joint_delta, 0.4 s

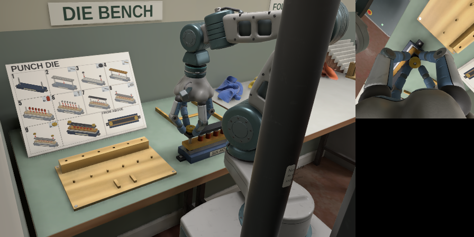R joints 10 -35 -29 140 0 69 23, 390 52 106, 0 0 -100, 100 5 0, 35, tips 0 -27 157, 27 0 157, 0 27 157, -27 0 157. Torso joints 497. Base. Camera -296 411 514, 81 -37 -44, -40 -92 4

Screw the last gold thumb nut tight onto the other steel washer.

R491515496503501501544491t500504500i496500500m500495500r505500500 B500500500
